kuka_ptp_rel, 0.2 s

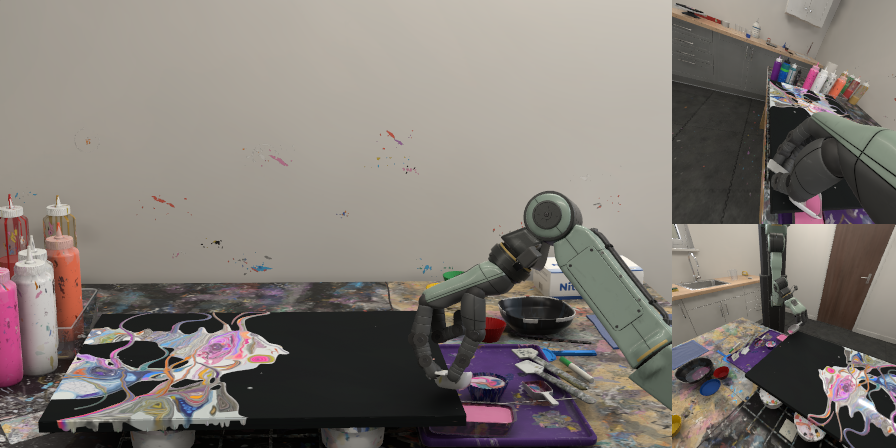R joints 4 3 129 28 -98 -8, 508 102 145, -7 27 -96, 93 37 3, 10, tips 20 41 149, 31 70 150, 8 70 150, -14 51 67. Torso joints 649. Camera -254 1140 672, 66 -71 -24, -73 -68 0

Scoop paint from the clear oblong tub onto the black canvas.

PTP_REL {A1 -1.87, A2 2.84, A3 -3.46, A4 0.78, A5 1.02, A6 2.64}
GRIP(0.0)
